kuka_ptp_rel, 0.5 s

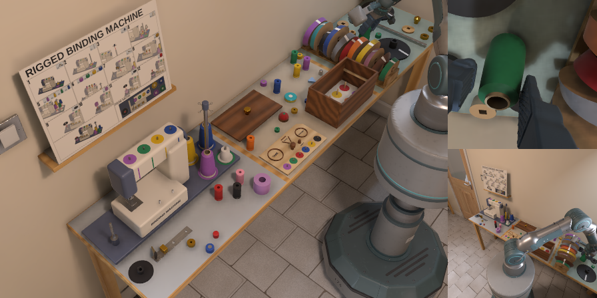R joints 29 54 87 33 29 -63, 654 -273 80, 33 12 -94, -12 99 9, 50. Torso joints 188. Base. Camera -609 1232 1341, 57 -36 -74, -53 -85 0

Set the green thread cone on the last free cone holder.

PTP_REL {A1 0.11, A2 0.14, A3 -0.36, A4 -0.27, A5 0.33, A6 0.21}
GRIP(34.5)
